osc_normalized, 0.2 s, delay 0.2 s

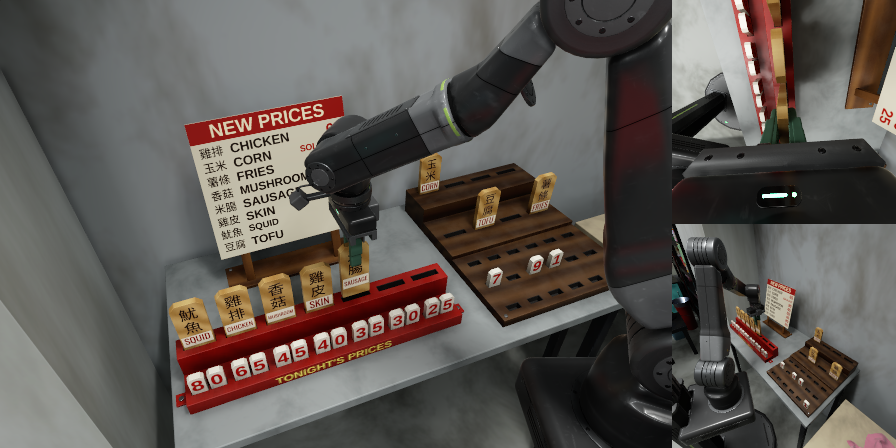R 303 412 151, 0 0 -100, 93 36 -1, 11. Base. Camera -294 399 685, 79 5 -61, 3 -100 -5

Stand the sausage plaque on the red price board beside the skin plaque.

[0.003, -0.007, 0.001, 0.000, 0.000, 0.000, 1.00, 0.000, 0.000, 0.000]
